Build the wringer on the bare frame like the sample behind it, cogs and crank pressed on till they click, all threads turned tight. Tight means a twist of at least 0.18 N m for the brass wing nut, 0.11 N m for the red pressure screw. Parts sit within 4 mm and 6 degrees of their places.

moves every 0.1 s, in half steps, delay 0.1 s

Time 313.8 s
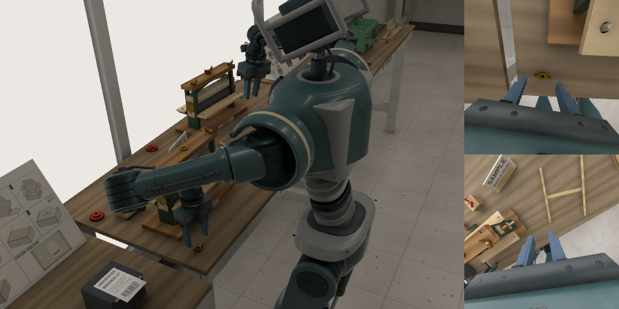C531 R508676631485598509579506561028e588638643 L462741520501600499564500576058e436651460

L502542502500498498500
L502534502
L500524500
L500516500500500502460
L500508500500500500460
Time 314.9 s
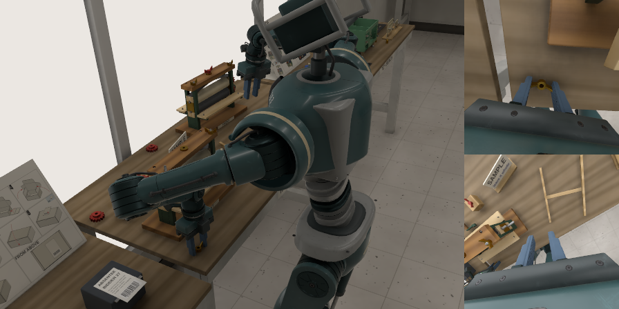C531 R508676631485598509579506561028e588638643 L463750521501600499564500577039e437656462

L500466500
L500462500
L500470500
L500482500
L500494500
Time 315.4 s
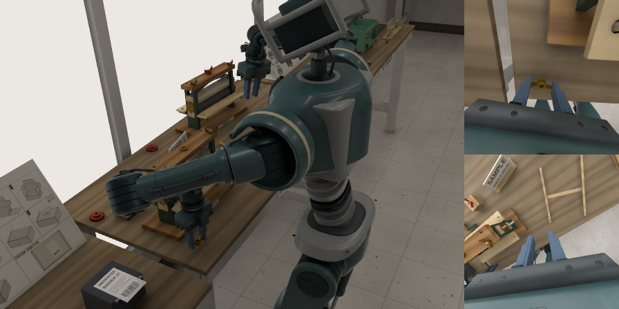C531 R508676631485598509579506561028e588638643 L463742521501600499564500577039e436652460

hold
hold
L498482502500490500500
L495462503500478500500
L493438505500464500500e497470487
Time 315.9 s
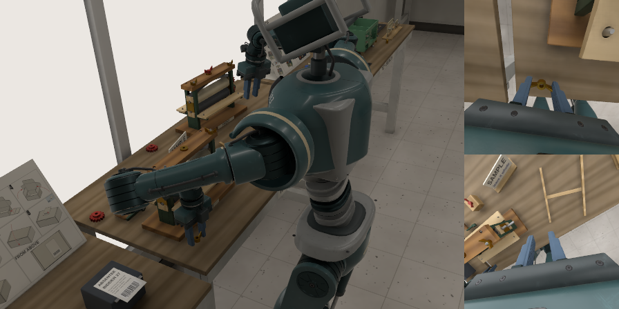C531 R508676631485598509579506561028e588638643 L462738521501600499557500582039e436650459

L493418507500454500500e497460487
L490398508500442500500e498454481
L488382508500432500500e500448482
Re502502500 L488376508500430500500e501444486
L488376510498430500500e502444490
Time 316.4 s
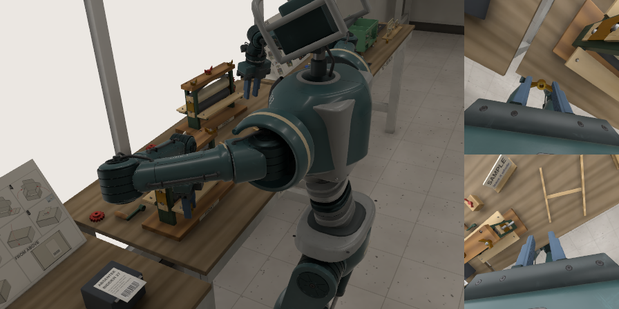C531 R508676631485598509579506561028e588639643 L459709523501600500505500600039e435637454

Re500496500 L488378510498428500500e503444495
L486384509498428498500e505448495
L485406511500424500500e505452503
L485436511500418500500e505464505
L485466513500416500500
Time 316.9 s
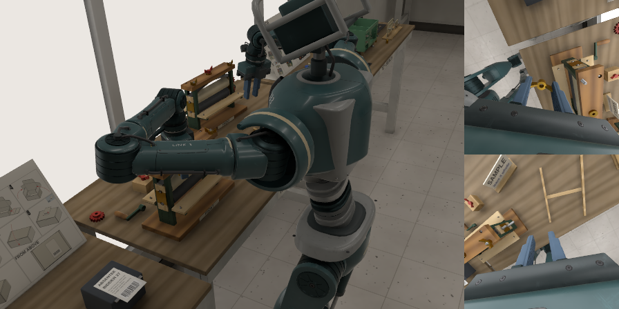C531 R508676631485598509579506561028e588638643 L455681526502600500437501578039e437623454

L483490511500418500500
L483500511500416500500
L485502511500416500500e500490508
L485502511500416500500e500490508
L485500511500416500500e500492508
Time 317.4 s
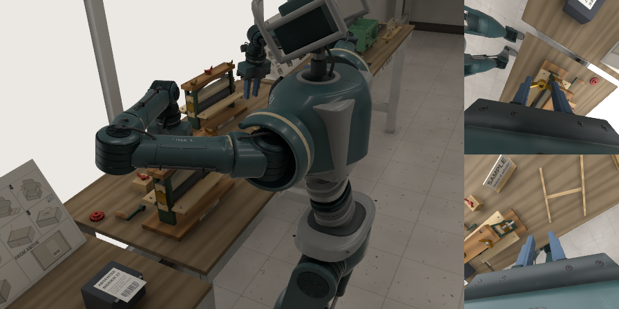C531 R508676631485598509579506561028e588638643 L451680529502600500401502510039e437621456

L483500511500416500500e500492508
L485500511500416500500e500492508
L485500511500418500500e500492508
L485500511500418500500e500492508
L485500511500416500500e500492508
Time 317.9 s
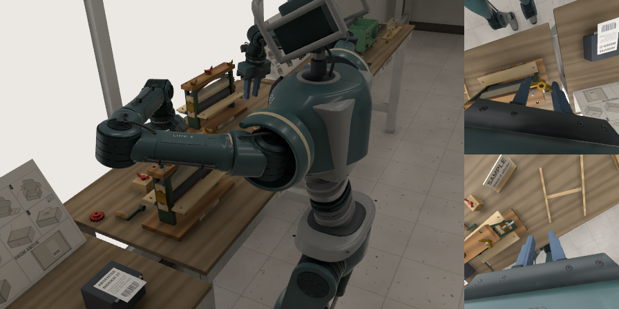C531 R508676631485598509579506561028e588638643 L447680532502600500423501436039e437619458

L485500511500416500500e500494510
L485500511500416500500e500494510
L485502511500416500500e500494508
L485506511500416500500e500496508
L485510511500416500500e500496510
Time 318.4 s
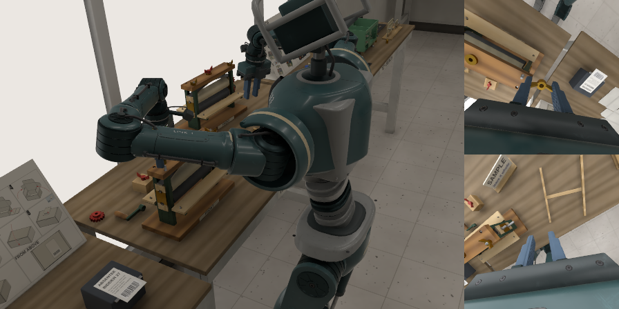C531 R508676631485598509579506561028e588638643 L443681536502600500492500400039e437617461

L483514511500416500500e500496512
L483514511500416502500e500496512
L486514509500420502500e500498512
L488512510500424500500e500498510
L488512508500434500500e500498510
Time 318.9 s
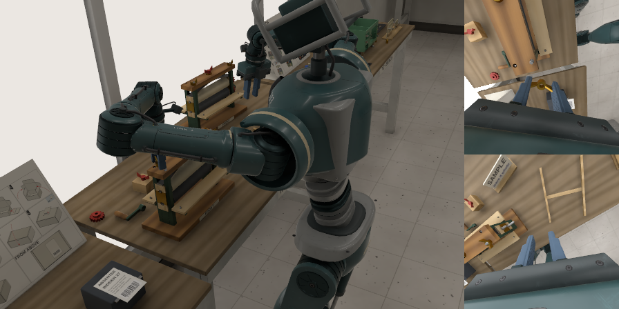C531 R508676631485598509579506561028e588638643 L439685538501600500564499423039e437617465

L491510506500444500500
L493506507502460500500
L495504503500474500500
L498502502500486500500
L500502500500492500500
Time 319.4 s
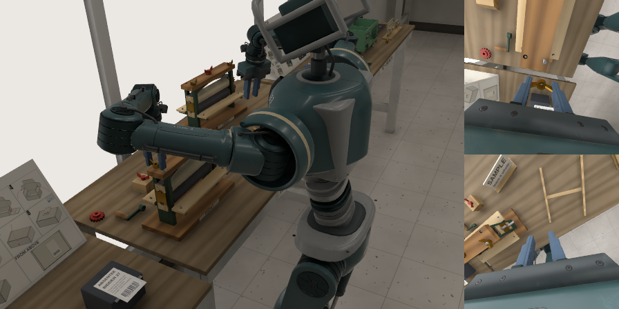C531 R508676631485598509579506561028e588638643 L437686540502600500586499449039e437617466

hold
hold
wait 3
L509502516
L518506532
L521508539502500500500
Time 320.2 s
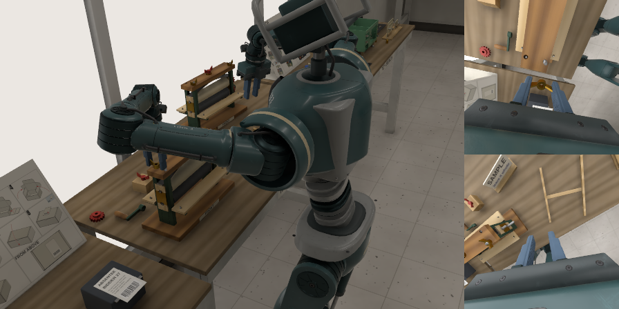C531 R508676631485598509579506561028e588638643 L438687542502600500587499450039e436617470

L519508537
L514512521
L505514507
L500516500
L500518500e500502502
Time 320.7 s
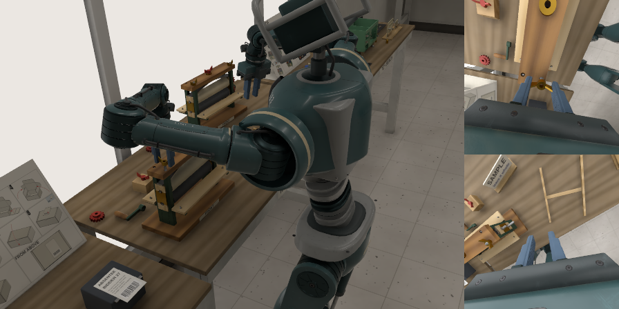C531 R508676631485598509579506561028e588638643 L442690548501600501587499450039e436619474

L500516500e501498504
L500512500e500502502
L500506500
hold
hold
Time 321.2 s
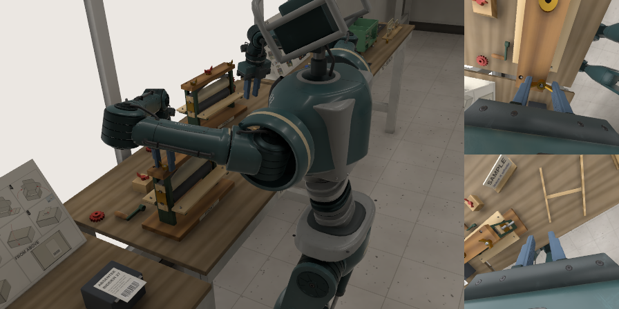C531 R508676631485598509579506561028e588638643 L442693548501600501587499450039e436619475

L500502500500548500500
L500502500498598502500
L500502500498616502500e498510500
L500502500500614500500
L500502500500616500500e498508498
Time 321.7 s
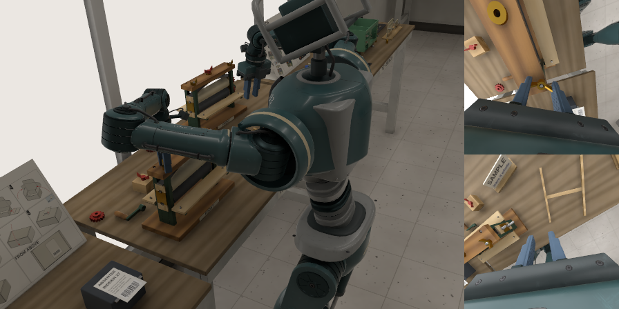C531 R508676631485598509579506561028e588638643 L442693548501600500525500403039e436622475

L498502500500614500500
L498502502500616500500
L498502502500616500500e498508500
L500502502500616500500
L500502502500614502500
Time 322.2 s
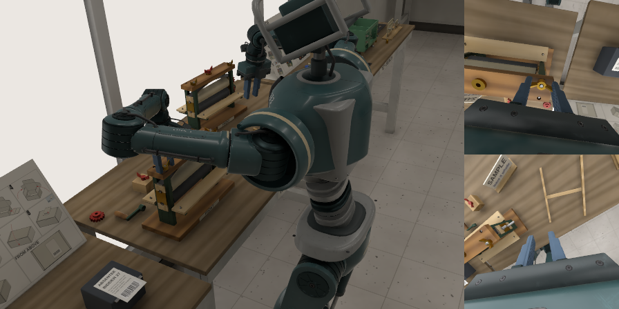C531 R508676631485598509579506561028e588638643 L442693547502600500426501433039e435624474

L500502502500618500500e498510498
L500502502500618500500
L500502502500616500500e500506502
L500502502500614500500
L500502502500614500500
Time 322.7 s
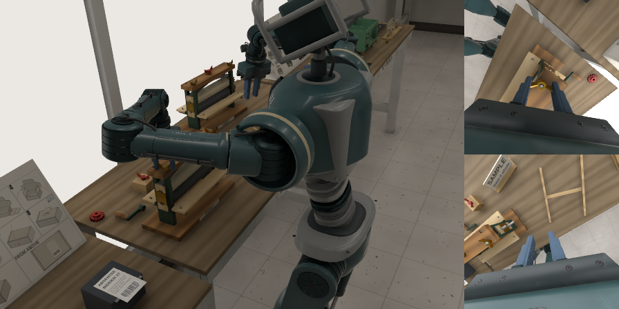C531 R508676631485598509579506561028e588639643 L442693547502600500407502536039e435627474

L500502502500614500500e499506504
L500502502500616500500
L502502502500616500500
L502502502500616500500e500506502
L502502502500616500500
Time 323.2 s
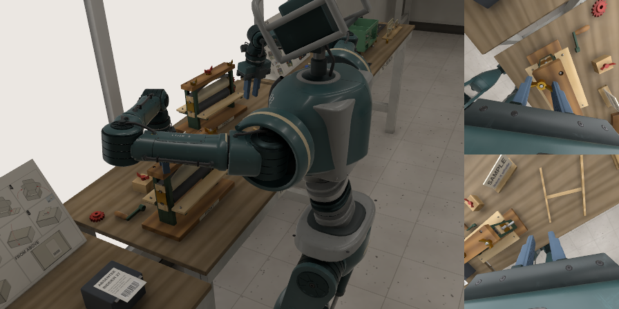C531 R508676631485598509579506561028e588638643 L441693547502600499489501599039e434628474

L502502502500616500500e500500500
L502502502500616500500
L502502502500616500500
L502502502500616500500
L502502502500614500500e500502500
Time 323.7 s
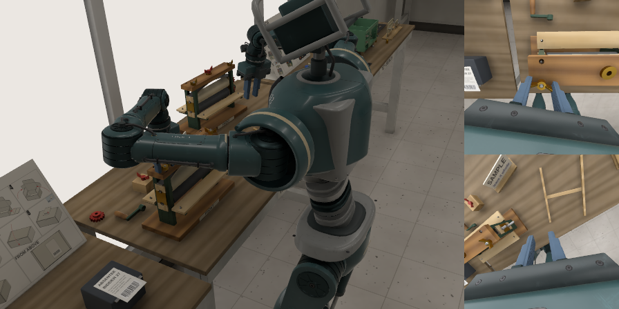C531 R508676631485598509579506561028e588638643 L442693548501600499583499555039e434630474

L502502502500606500500
L502502502500566500500
L500502502500526500510
L500502502500506500507
hold
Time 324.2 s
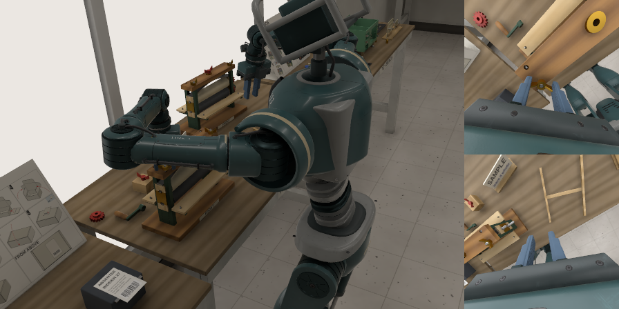C531 R508676631485598509579506561028e588639643 L442694548501600499600499506046e434631474

L500500500500498500500
L500500498500490500500
L500498498500454500500
L500498500500414500500e500492498
L500498500500394500500
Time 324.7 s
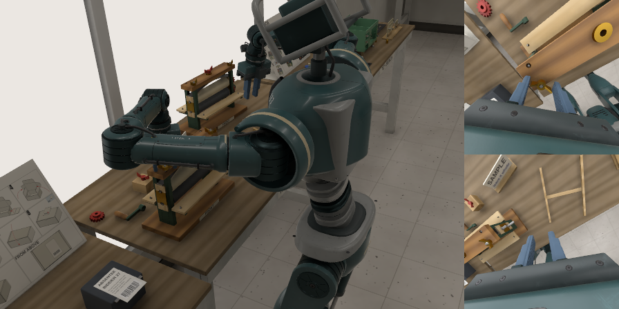C531 R508676631485598509579506561028e588639643 L442693548501600499592499540046e434630474

L500498500500390500500
L500500500500392500500e500494498
L498500500500392500500
L500500500500392500500
L500500498500390500500e502490502
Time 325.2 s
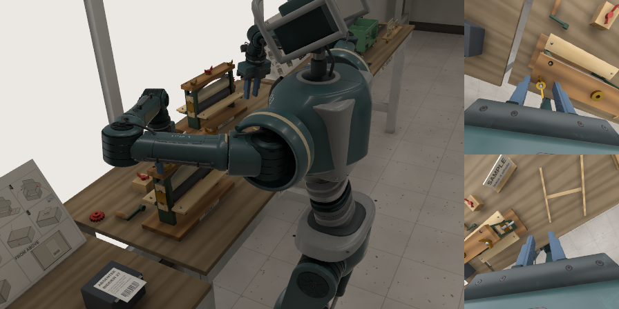C531 R508676631485598509579506561028e588638643 L442693548502600500513500599046e434629474

L500500498500390500500
L500500500500392500500
L500500500500390500500e501494504
L500500500500390500500
L500500500500392500500
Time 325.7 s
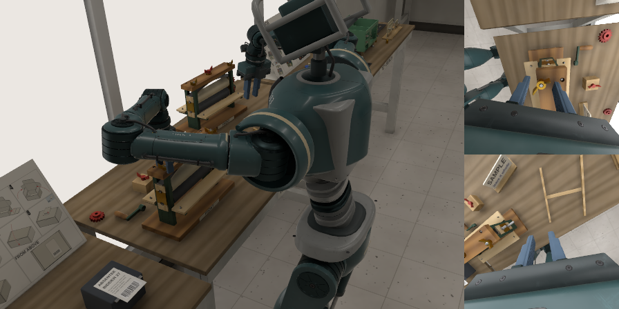C531 R508676631485598509579506561028e588639643 L442693548501600500421501561046e435627474

L500500500500390500500e502490502
L500500500500390500500
L502500500500390500500
L502500500500392500500e502490502
L500500500500400500500
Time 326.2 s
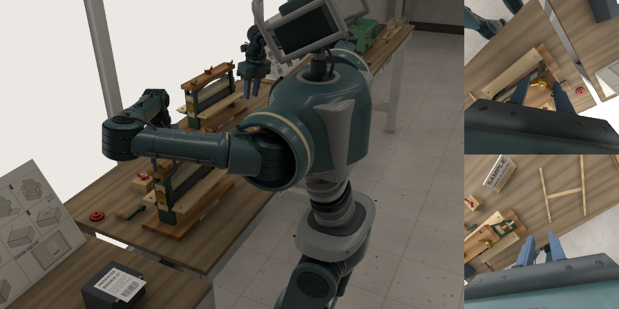C531 R508676631485598509579506561028e588638643 L442693548501600500407501462046e435625474

L500500500500438500500
L500500500500476500500
hold
hold
hold
L498500500500502500460
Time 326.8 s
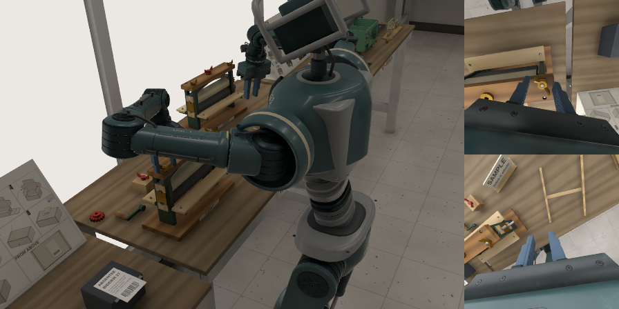C531 R508676631485598509579506561028e588638643 L442693548501600500422501438046e435624474

L498500500500500500460
L500500500500500500460
L502500500500500500466
hold
hold
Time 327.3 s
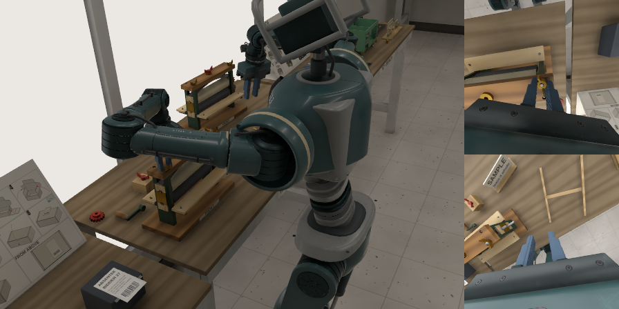C531 R508676631485598509579506561028e588638643 L442693548501600500422500438016e435624474

L502500500500508500500
L502500500500546500500
L502500500500588498500e499504496
L500502500500608498500
L500502500500608500500
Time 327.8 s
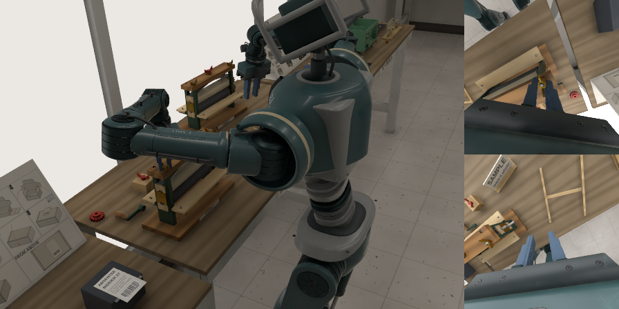C531 R508676631485598509579506561028e588638643 L442693548501600500401501488016e435625474

L500500500500610500500e500506502
L500500500500610500500
L500500500500608500500
L498500500500610500500e500504502
L498500500500610500500
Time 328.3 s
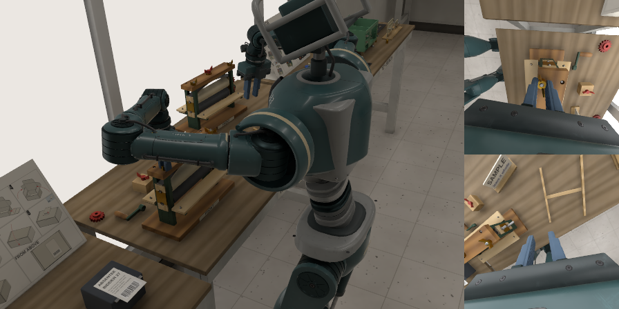C531 R508676631485598509579506561028e588638643 L442693548502600500438501579016e435627474

L498500502500612500500
L498500502500608500500e500504502
L498500502500608500500
L498500502500610502500
L497500504500610500500e500504502
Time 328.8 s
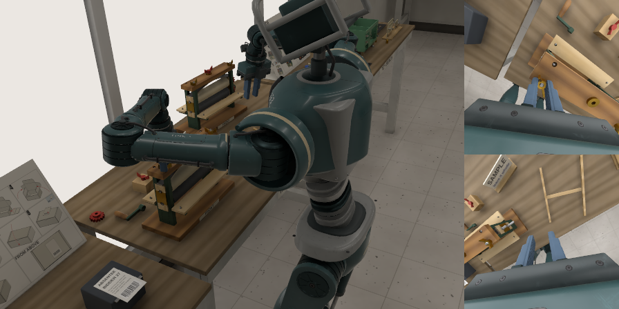C531 R508676631485598509579506561028e588638643 L442693547502600499538500593016e434629474

L499500504500608500500
L499500504502610500500
L499500504502612500500e500502500
L499500504502602500500
L499500504502564500500
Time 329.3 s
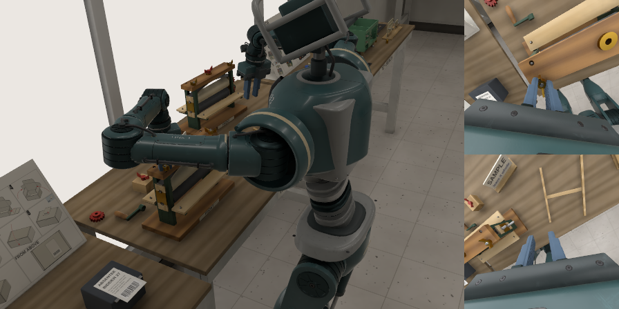C531 R508676631485598509579506561028e588638643 L442693547501600499598499517016e434630474

L499500504502524500530
hold
hold
hold
hold
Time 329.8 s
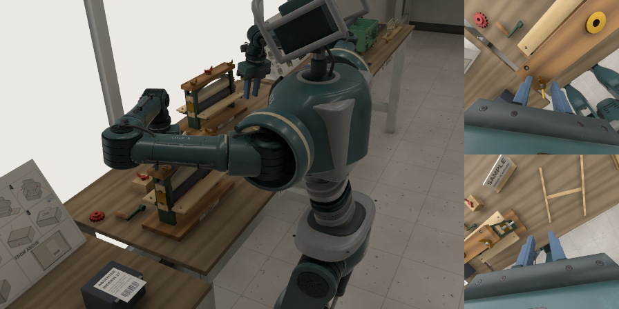C531 R508676631485598509579506561028e588638643 L442693548501600499600499507046e434631474

hold
L500500500500492500500
L500500500500450500500
L500500500500406500500e501492504
L500500500500388500500
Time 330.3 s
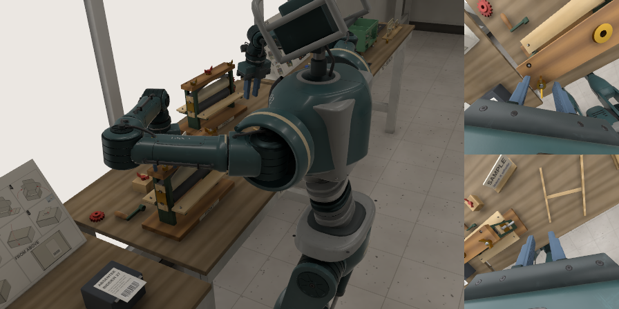C531 R508676631485598509579506561028e588638643 L442693548501600499591499543046e434630474

L500500500500386500500
L500500500500384500500e500494498
L498500500500382500500
L500500500500384500500e500492498
L500500498500384500500
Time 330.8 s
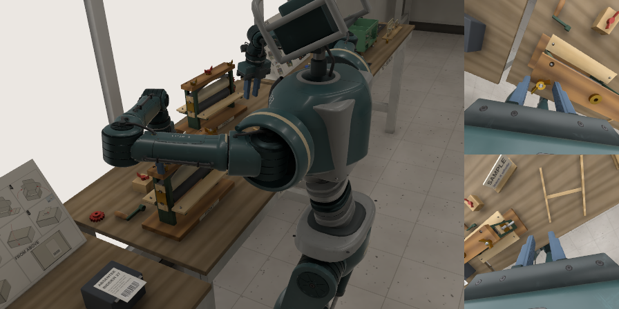C531 R508676631485598509579506561028e588638643 L441694548502600500504500600046e434629474

L500500498500384500500e502490502
L500500500500382500500
L502500500500384500500
L500500500500386500500e500494498
L500500500500384500500
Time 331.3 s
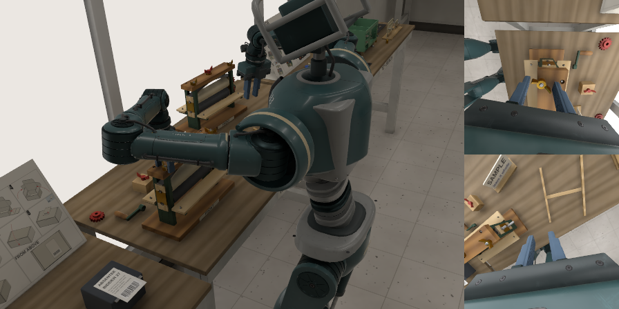C531 R508676631485598509579506561028e588638643 L442694547502600500413502549046e435627474

L500500500500384500500e502490502
L502500500500384500500
L500500500500384500500
L500500500500384500500e502488500
L500500500500386500500
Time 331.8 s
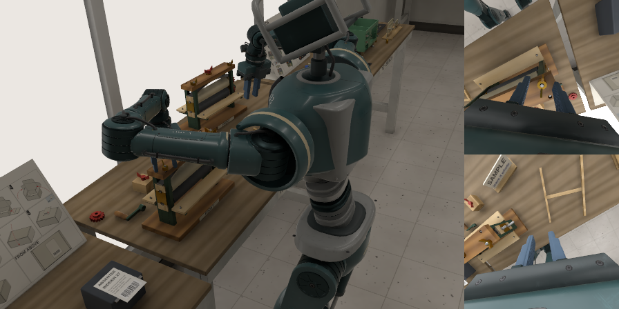C531 R508676631485598509579506561028e588638643 L442694548501600500416501445046e435625474

L500500500500384500500
L500500500500384500500e502490500
L500500500500386500500
L500500500500392500500
L500500500500432500500
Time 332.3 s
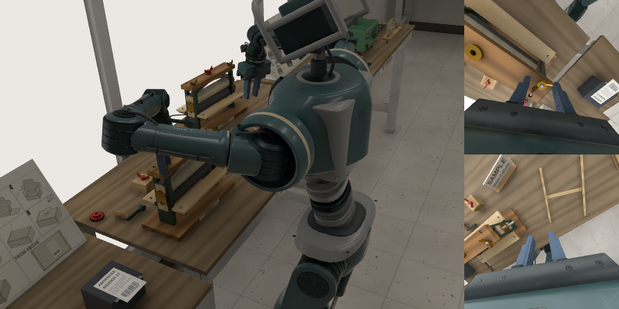C531 R508676631485598509579506561028e588639643 L442694548501600500508499400046e435623475

hold
hold
hold
L500500500500452500500e502488500
L500500500500402500500
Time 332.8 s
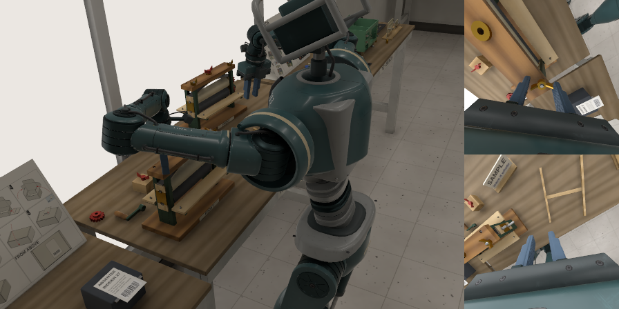C531 R508676631485598509579506561028e588639643 L442694548501600499523499403046e436623475

L500500502500386502500
L500500500500392500500e504488503
L500500500502424500500
L500500500500460500500
L500500500500476500500
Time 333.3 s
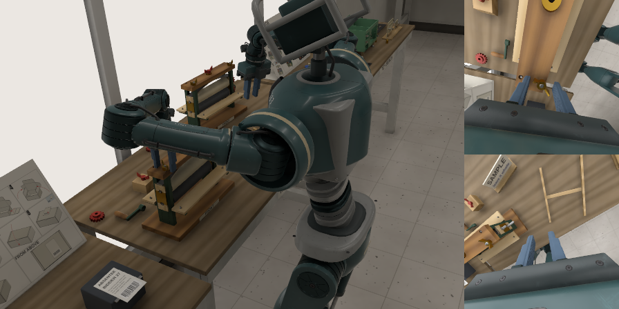C531 R508676631485598509579506561028e588639643 L442693548501600500591499458046e436619476

L500500500500478500500
L500500500500478500500e503488505
L502500500500480500500e510468512
L506502501498482500500e530418531
L500500498500480500500e550390543
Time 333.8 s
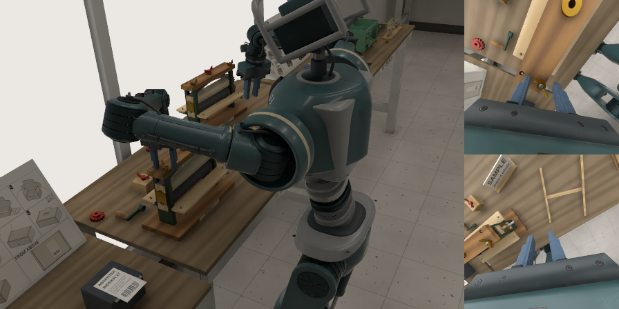C531 R508676631485598509579506561028e588638643 L443694548502600499597498476046e439610479

L492496498500476502500e551408539
L496498497500476500500e542440535
L496500497500482500500e531460527
hold
L500500500500498500460
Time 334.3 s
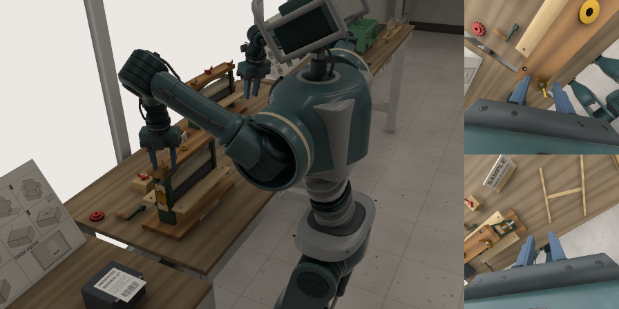C531 R508676631485598509579506561028e588638643 L442693548501600499600499493046e449595487

L500500500500500500460
L500500500500500500460
hold
hold
L500500500500500500461
hold
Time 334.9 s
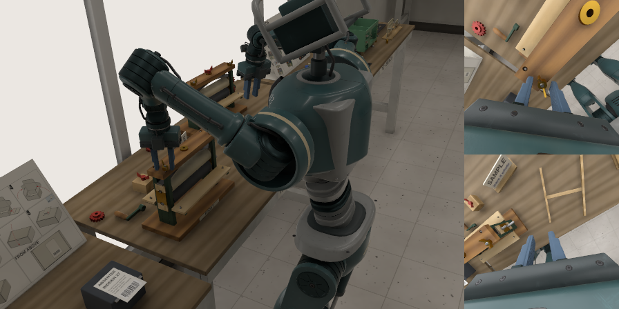C531 R508676631485598509579506561028e588638643 L442693548501600499600499494025e449595487

hold
hold
hold
L498500502500528500500
L500500502500574500500
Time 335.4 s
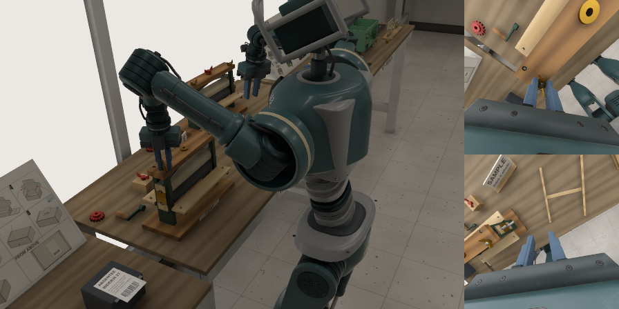C531 R508676631485598509579506561028e588638643 L442693548501600499600499491016e448595486

L502500502500604500500e464548468
L500500502500616498500
L500500502500618498500
L502500502500616498500
L502500500500616498500
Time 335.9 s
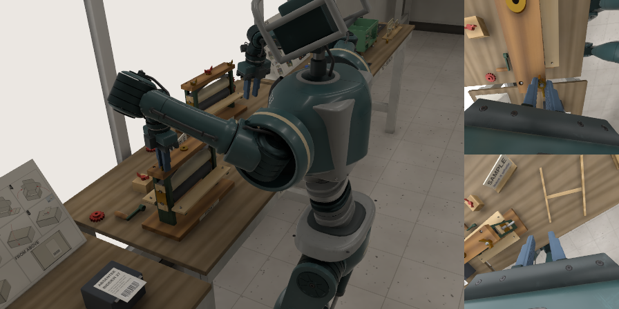C531 R508676631485598509579506561028e588638643 L442693548501600499556499417016e442604481

L502500500500616498500
L502500500500616500500e491518492
L502500500500616498500
L502500498500616498500e493518493
L502500498500618500500
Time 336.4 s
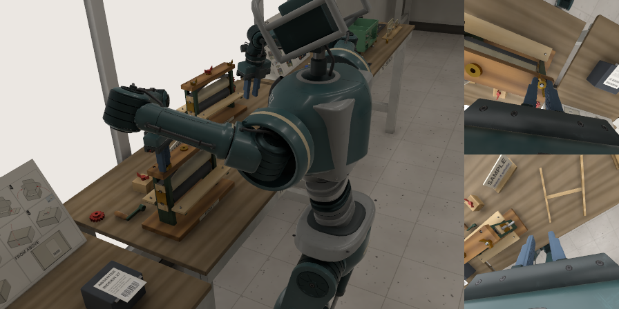C531 R508676631485598509579506561028e588638643 L442694548501600500453500412016e439611478

L500500498500616500500
L500500498498616500500e495516497
L500500498498616500500
L500500498498616500500e496512497
L498500498500616500500
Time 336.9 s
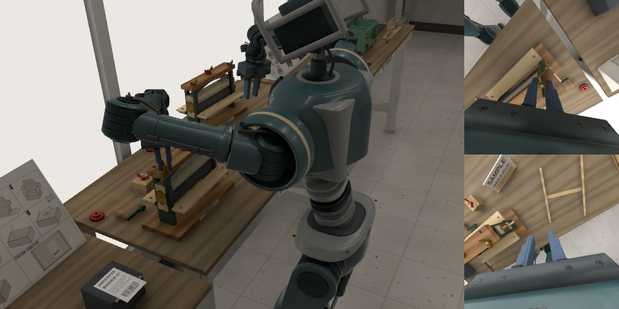C531 R508676631485598509579506561028e588638643 L442694548501600500401501513016e437617476

L498500498500616500500e496512497
L498500500498616500500
L498500500498614500500e498510502
L498500500500616500500
L498500500500616500500e498510500
